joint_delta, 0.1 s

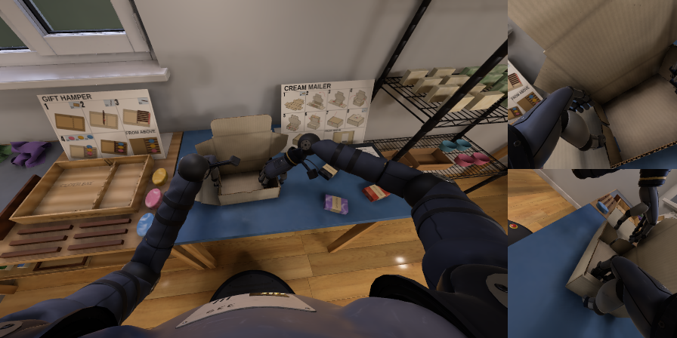R joints 56 42 -73 91 97 -61 -58, 485 -117 30, -1 1 -100, -7 100 1, 32, tips 15 25 124, 21 70 125, 4 73 125, -12 70 121, -28 71 109. L joints 20 11 -29 117 0 -96 38, 505 100 85, 2 -7 -100, -99 -11 -1, 61, tips 15 -9 124, 21 -85 125, 4 -85 126, -12 -85 121, -27 -87 110. Torso joints 664. Base. Head -5 52. Camera 121 -8 609, 61 -5 -79, -9 -100 0

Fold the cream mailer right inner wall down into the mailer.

R517491482502462485534487t501510498i500494499m500497499r500500500l500499500 L490503496483499514501504t500502501i501496500m500499500r500500500l500500500 T499 B500500500
